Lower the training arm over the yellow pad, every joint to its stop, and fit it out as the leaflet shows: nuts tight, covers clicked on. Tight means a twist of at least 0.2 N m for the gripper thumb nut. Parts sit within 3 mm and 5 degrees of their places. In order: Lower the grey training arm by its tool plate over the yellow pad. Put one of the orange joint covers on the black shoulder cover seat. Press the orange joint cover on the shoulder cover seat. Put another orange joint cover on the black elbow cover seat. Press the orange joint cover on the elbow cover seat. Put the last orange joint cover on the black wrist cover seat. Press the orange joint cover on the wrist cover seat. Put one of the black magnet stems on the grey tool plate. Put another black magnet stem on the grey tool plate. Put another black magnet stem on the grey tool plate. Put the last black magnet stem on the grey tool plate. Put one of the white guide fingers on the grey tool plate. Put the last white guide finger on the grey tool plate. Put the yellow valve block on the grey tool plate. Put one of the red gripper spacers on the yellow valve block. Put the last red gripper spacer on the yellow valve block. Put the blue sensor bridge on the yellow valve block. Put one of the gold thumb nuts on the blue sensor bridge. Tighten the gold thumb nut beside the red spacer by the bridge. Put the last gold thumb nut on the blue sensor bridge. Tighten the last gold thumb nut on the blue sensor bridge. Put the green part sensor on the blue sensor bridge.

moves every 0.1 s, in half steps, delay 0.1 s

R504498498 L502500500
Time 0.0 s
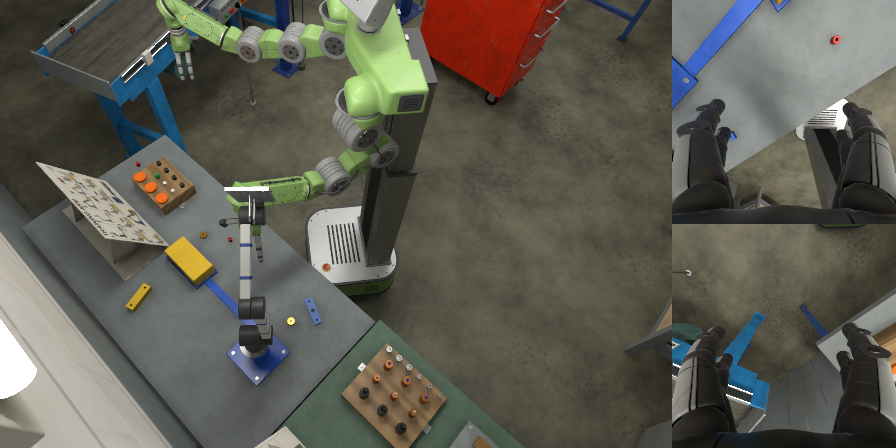C560 R368807614500600500512500401126t518426647i518574647m482574647r482426647e440764593 L448824427500600500488500599126t518574647i518426647m482426647r482574647e512784463

R497492488508486501500t500506500i500494500m500494500r500506500 L513506487499496490500
R487484471518466504500t500512500i500489500m500489500r500511500 L529516469497488472500
R477472452531444507500t500511500i500489500m500489500r500511500 L547526445494480456500
R472462436541428506500t500509499i500490499m500490499r500510499 L561536428487476449500
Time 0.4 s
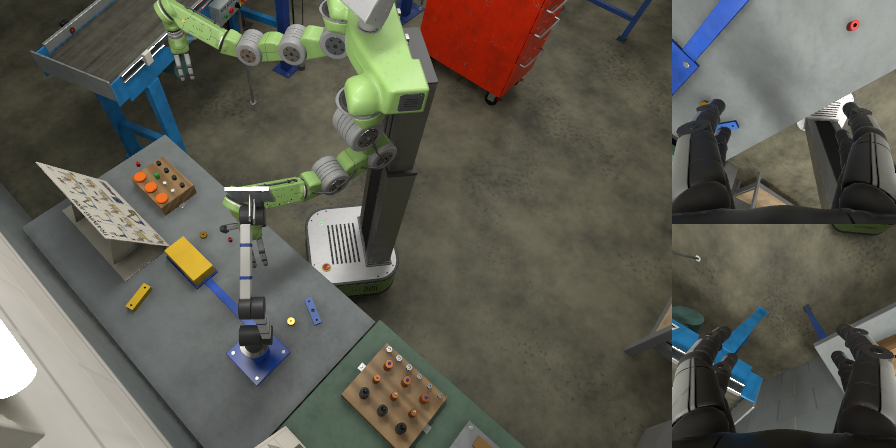C560 R366805611497600509529509405114t518435647i518565647m482565647r482435647e440765590 L452827423514599499482504598126t518574647i518426647m482426647r482574647e510782461

R473450426549422503500t500506500i500489500m500489500r500511500 L571538419481478452500
R478440422550422501500t500505500i500489500m500489500r500511500 L576536414474480458500
R488432419552424497500t500505500i500488500m500488500r500512500 L580530412469482475500e503534486
R498426418556426495500t500507500i500489500m500489500r500511500 L580524412465486493500e528542497
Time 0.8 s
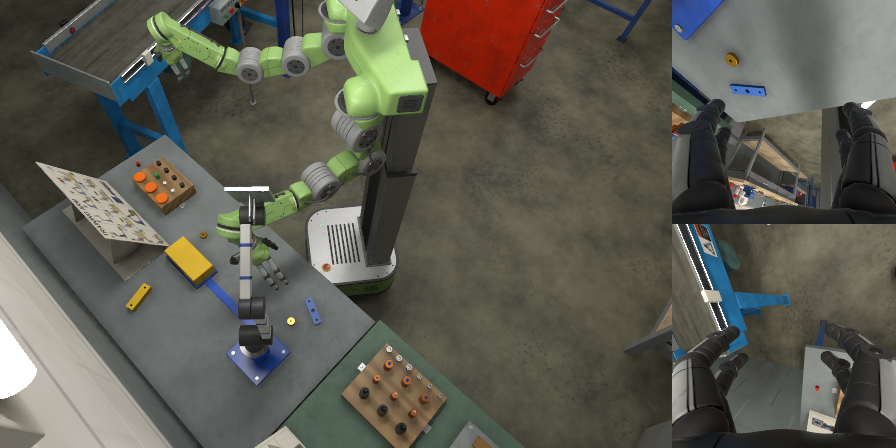C560 R359794596481591537574538445092t518444647i518552647m482552647r482448647e440771574 L468835404547588491471525592126t518574647i518426647m482426647r482574647e503780455

R510420415558428493500t500508500i500489500m500489500r500511500e510512455 L578514408463486514500e547554508
R520414414559434490500t500508500i500488500m500488500r500512500e529524423 L575502402461482530500e531534507
R532410415559440490500t500509500i500488500m500488500r500512500 L569486401462476544500
R540412418559446488500t500509500i500488500m500488500r500512500 L563474400463474556500
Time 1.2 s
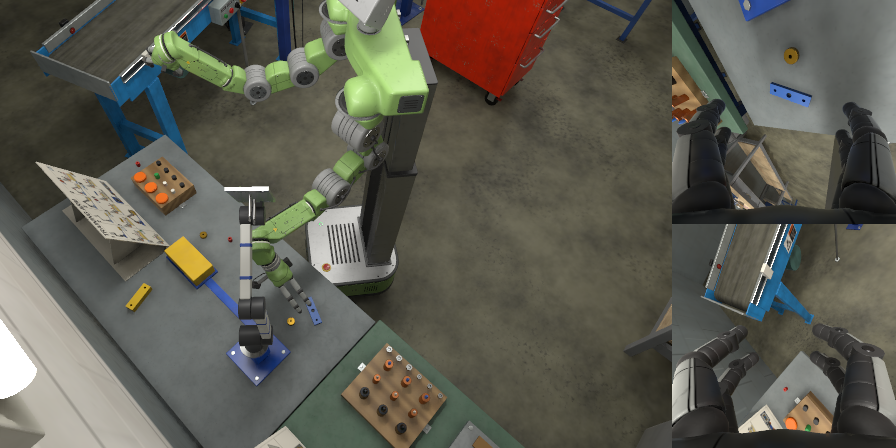C560 R361776578460572557590543508069t518453647i518538647m482538647r482462647e445776557 L483837383538589475453542578126t518574647i518426647m482426647r482574647e511788455

R549412425559452488500t500509500i500488500m500488500r500512500 L557462398469472553500
R560412430559458486500t500511500i500488500m500488500r500512500 L552454397476470546500
R568414437557466487500t500512500i500494500m500494500r500506500 L547444399482472542500
R575416445555472487500t500512500i500495500m500495500r500505500 L541434402486472540500
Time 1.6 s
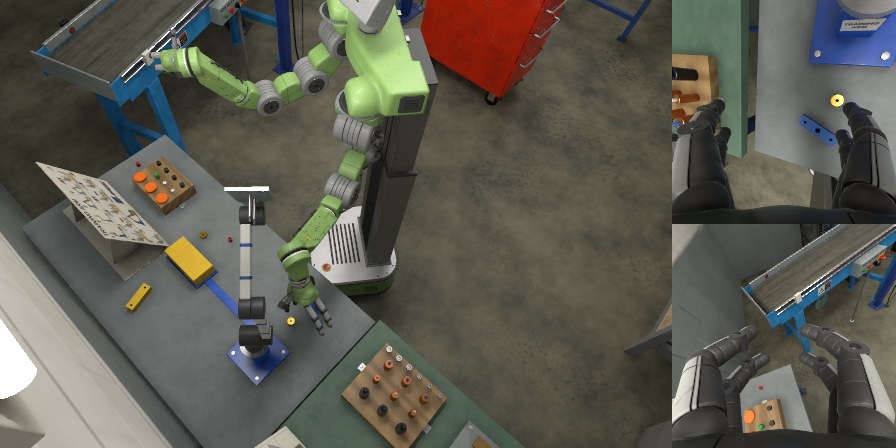C560 R372755561443549567582521554042t518466647i518524647m482524647r482476647e455780543 L494829361511592463424532557126t518574647i518426647m482426647r482574647e519790453

R584420452555476485500t500505500 L527422409486472540500
R591420461553480483500t500508497i500485495m500485495r500515495 L512412418485472538500
R596424471551486483500t500503500i500499500m500499500r500501500 L502418436487478533500
R600428478549490483500t500504500i500496499m500496499r500504499 L496432456488484525500
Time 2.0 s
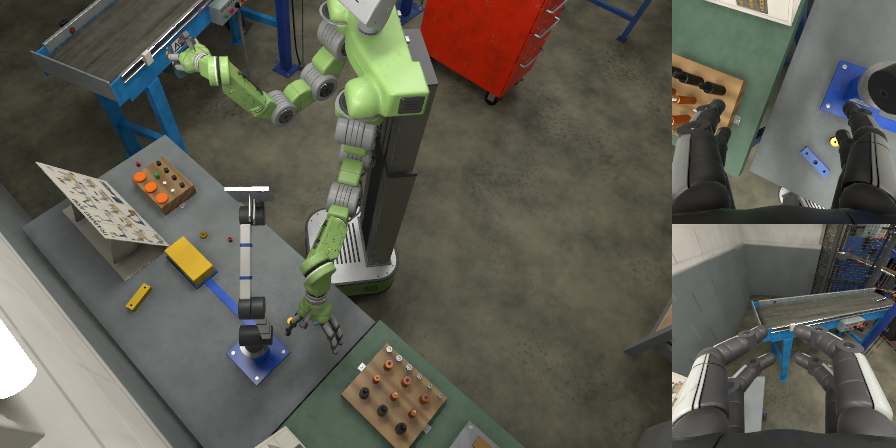C560 R390737551435528571571487570022t518477645i518515645m482515645r482485645e465783534 L498813341494590456408513537126t518574647i518426647m482426647r482574647e520784441

R589440487543492486500t500510497i500490496m500490496r500510496 L494458476491490515500
R570456495533496489500t500501500i500505501m500505501r500495501 L497480492497494506500
R542474500519500492500t500498501 L500494502498498502500
R516490500i500510503m500510503r500490503
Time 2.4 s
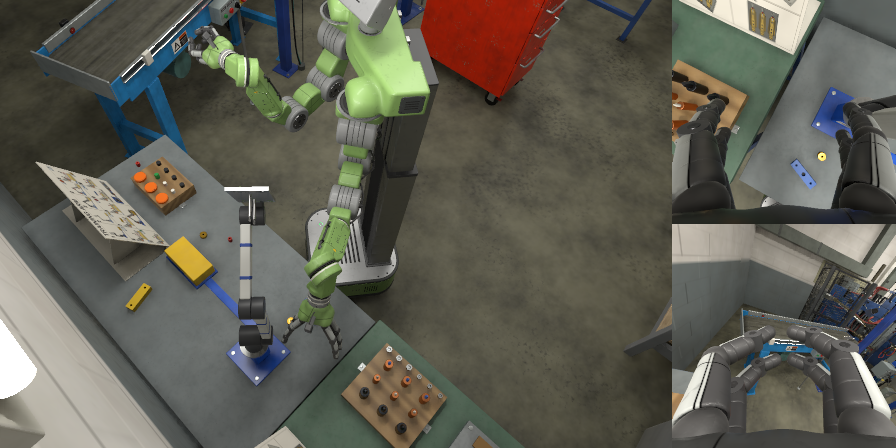C560 R408725548433514573564461566016t518482645i518514645m482514645r482486645e475784529 L497806336489587452405505530126t518574647i518426647m482426647r482574647e520780436

R502498502 Le497522488
hold
L502498502
hold
